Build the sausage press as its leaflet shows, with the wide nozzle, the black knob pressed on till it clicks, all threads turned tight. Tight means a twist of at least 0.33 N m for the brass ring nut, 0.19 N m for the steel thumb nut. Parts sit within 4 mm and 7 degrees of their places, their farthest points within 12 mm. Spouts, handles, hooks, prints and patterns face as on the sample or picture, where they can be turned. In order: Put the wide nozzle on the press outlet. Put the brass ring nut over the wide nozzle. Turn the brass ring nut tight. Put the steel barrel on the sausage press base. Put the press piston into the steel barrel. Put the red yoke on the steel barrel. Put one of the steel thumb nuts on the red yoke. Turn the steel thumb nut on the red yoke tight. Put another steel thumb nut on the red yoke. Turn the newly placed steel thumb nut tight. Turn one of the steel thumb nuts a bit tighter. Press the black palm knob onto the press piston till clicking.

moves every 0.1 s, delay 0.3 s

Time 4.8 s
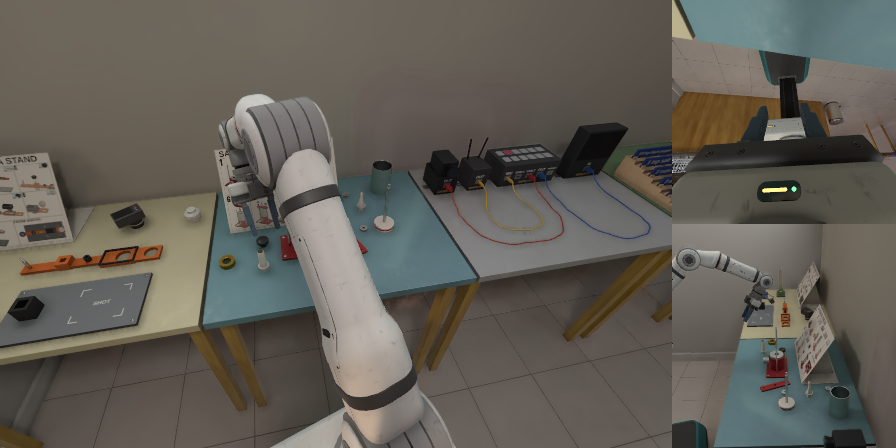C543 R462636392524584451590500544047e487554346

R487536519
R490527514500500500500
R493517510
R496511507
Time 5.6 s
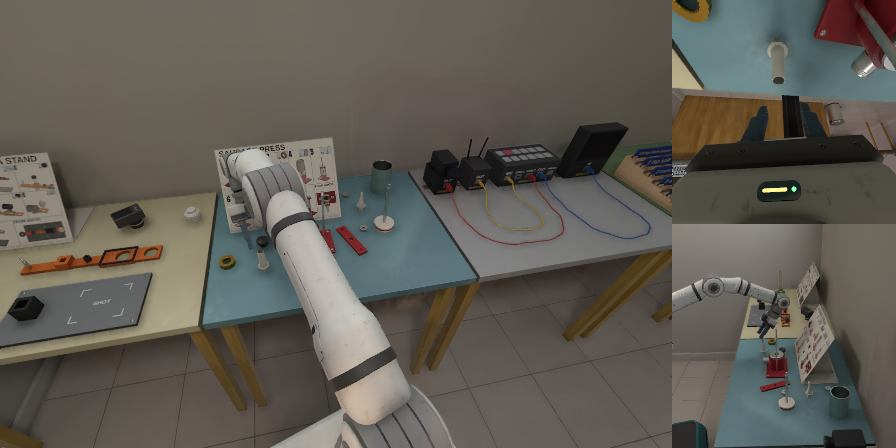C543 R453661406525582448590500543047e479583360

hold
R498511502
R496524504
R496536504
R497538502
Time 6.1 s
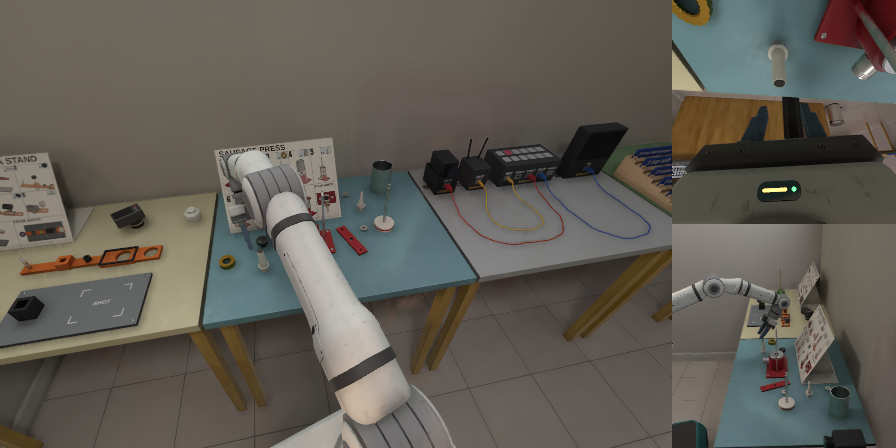C543 R452662406525582448590500543047e479584360

R499531500
R499521500
R500510500
hold
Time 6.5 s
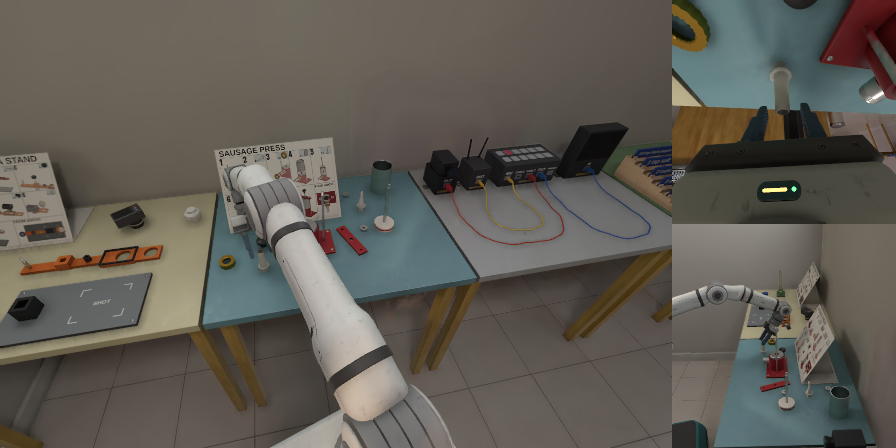C543 R451676408525582448590500543047e477595363

hold
R500499500501500501471
hold
R500499500500500500500
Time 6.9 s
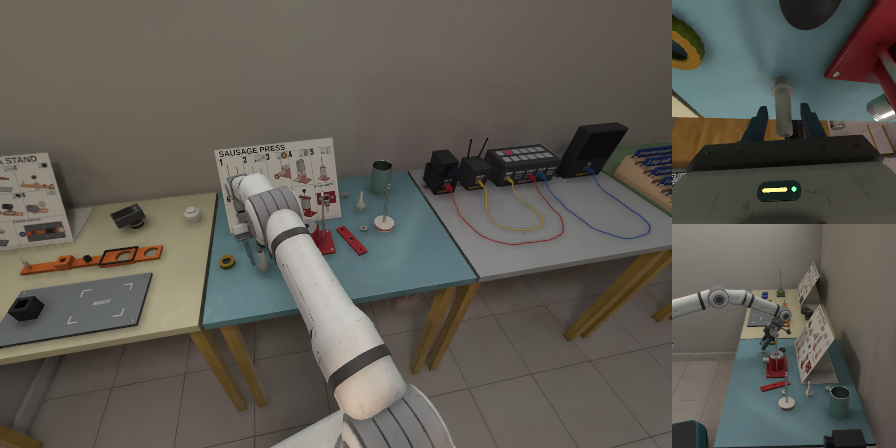C543 R451680408525582448590500543047e477596363

hold
hold
hold
hold
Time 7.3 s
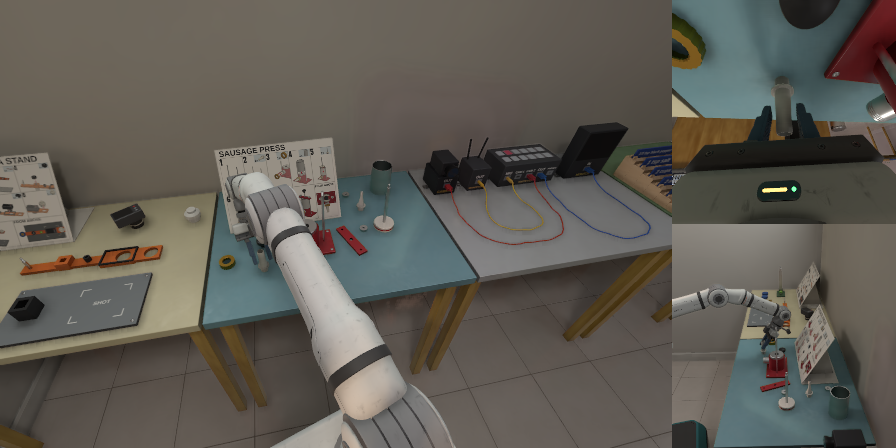C543 R451680408525582448590500543026e477596363

hold
R501489499501500500500
R502479498502500501500
R505482493507501505500
R509495488512502508500
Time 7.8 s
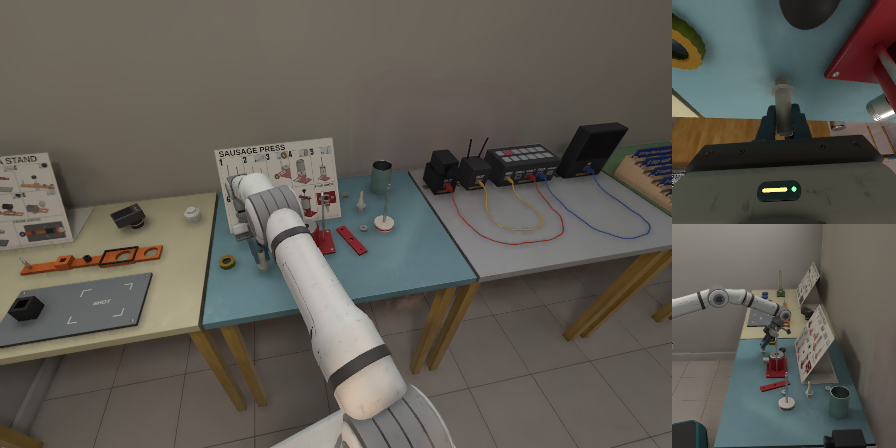C543 R451680408525582448590500543021e477594363

R512501486515503509500
R513502486517503509500
R512502486518503509500
R512501486518503509500
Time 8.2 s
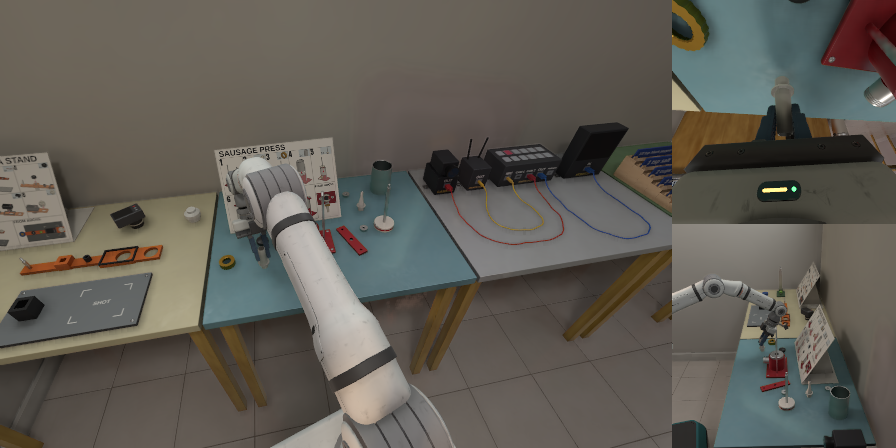C543 R453675404517589459591502542021e481573357

R511501487518503509500
R511501489518503509500
R512501490518503508500
R513501492519503508500
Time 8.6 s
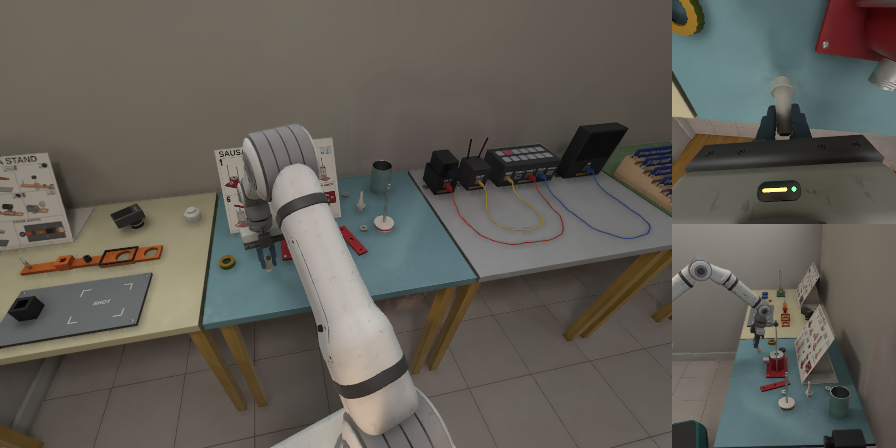C543 R459676399504598483592503538021e488554347

R515501496519504508500
R516500499519504507500
R517499502519505506500
R518499504519505506500
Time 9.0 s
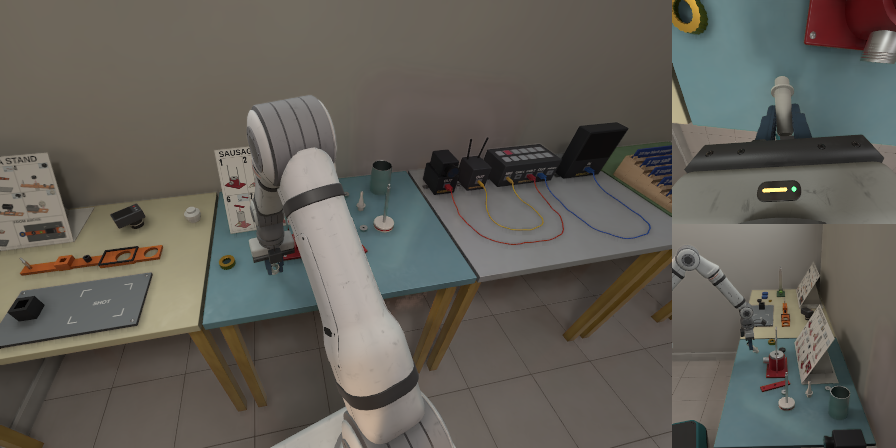C543 R464677394491599510593505535021e493543339

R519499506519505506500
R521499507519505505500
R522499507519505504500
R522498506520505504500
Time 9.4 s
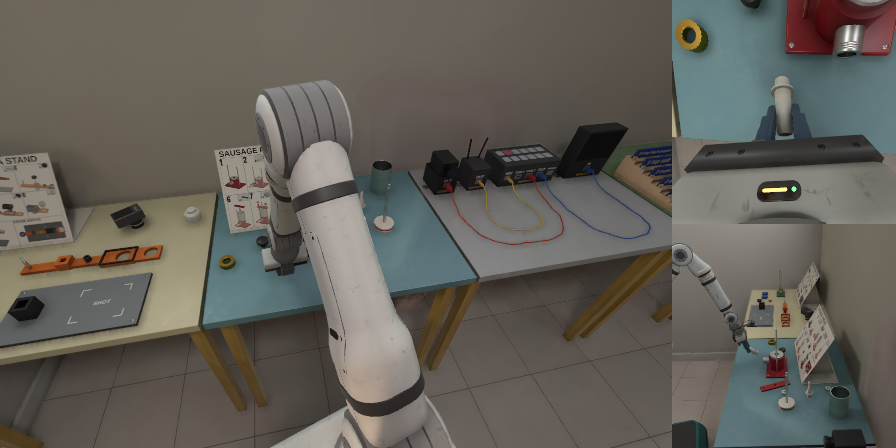C543 R471676395484592537595505530021e497540336

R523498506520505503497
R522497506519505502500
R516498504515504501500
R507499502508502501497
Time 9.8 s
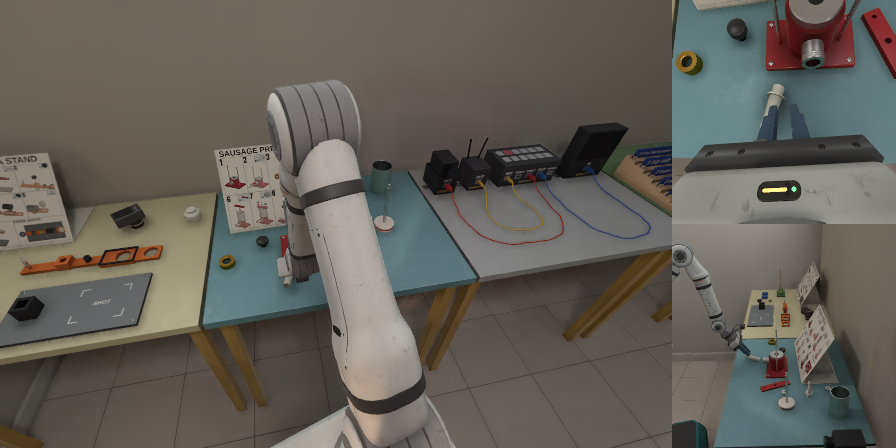C543 R480676398482577562597503524018e499542340

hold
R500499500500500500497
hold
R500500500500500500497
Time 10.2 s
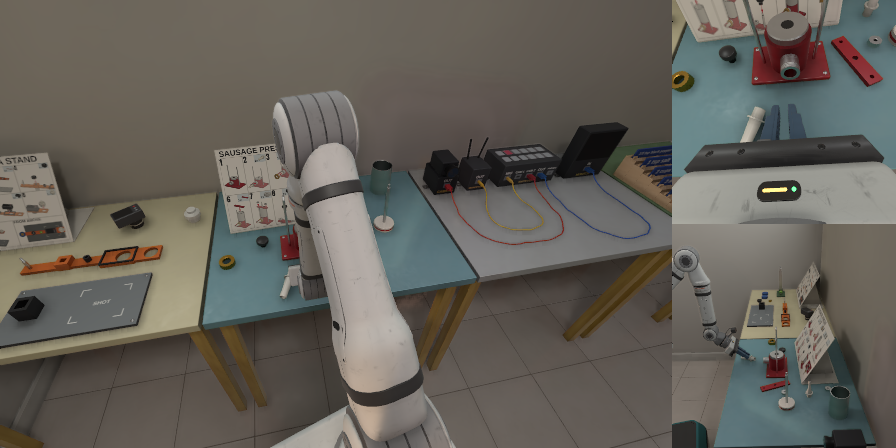C543 R485676399484565575598501520012e499546344

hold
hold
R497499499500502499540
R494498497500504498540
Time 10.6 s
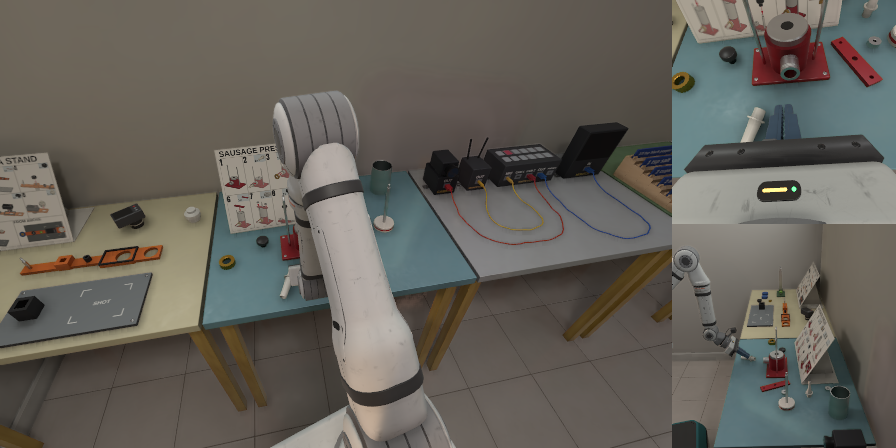C543 R485675399484565575598501520000e499546344

R489497494500508497540
R486496492499511497536
R483495491499513497500
R482495490499514498500
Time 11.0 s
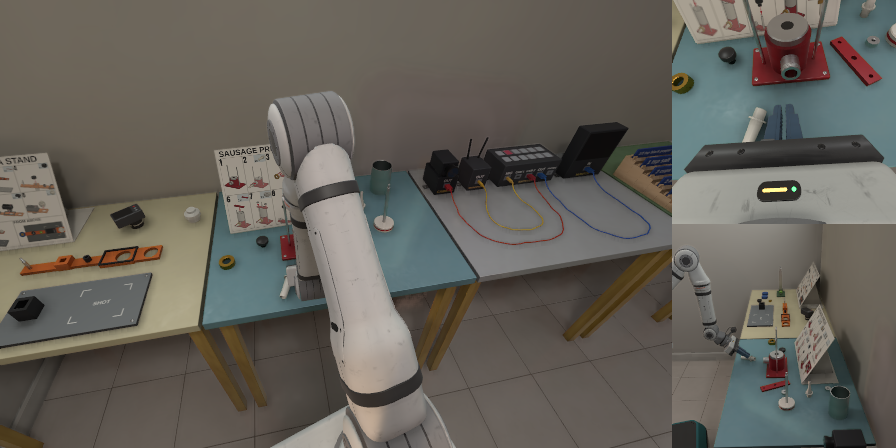C543 R484675398488565575599499516014e494545341

R482496489498515500500
R483496490498516502500
R486497491498514502500
R489498493498510502500
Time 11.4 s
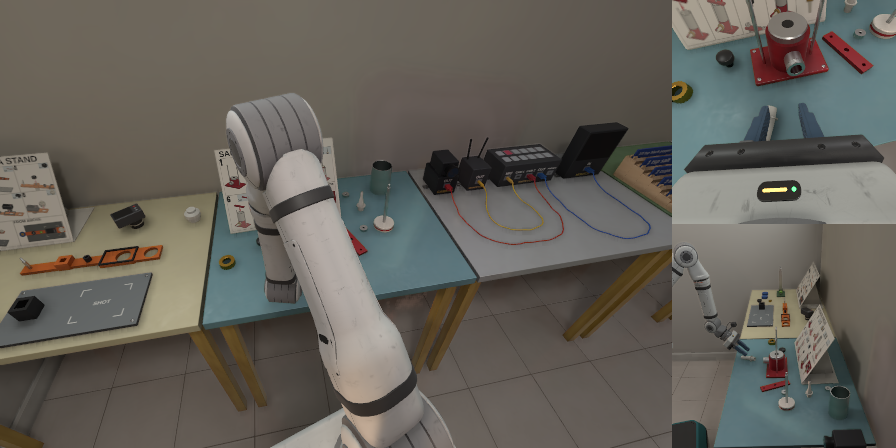C543 R477673394505566575600496497046e483544333

R493498496498507502500
R496498497499505502500
R498499498
hold
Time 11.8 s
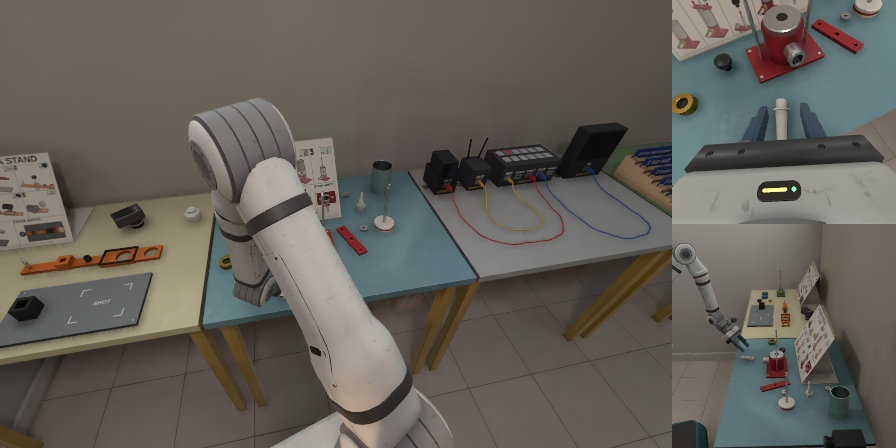C543 R471672391516569571598499479046e479543329

R500500500
hold
R500502500
R500511500
R500521501500499500500
